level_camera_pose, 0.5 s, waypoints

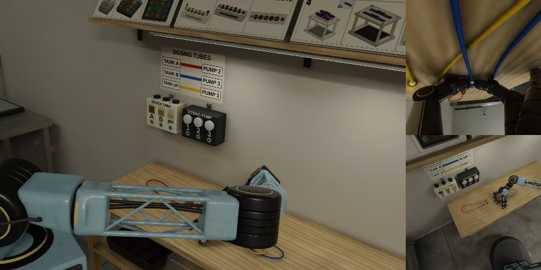R 70 803 1147, -58 78 23, -50 -12 -85, 7, tips 0 -18 158, 30 120 161, 0 12 161, -30 120 161. Base. Camera 1632, 2 37 93, 100 -5 0
R518701537442578523450488415007t500500500i500500500m500500500r500500500 B500500500

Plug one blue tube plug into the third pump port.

R518700537442578523450488415000t500516491i500489509m500475483r500485510
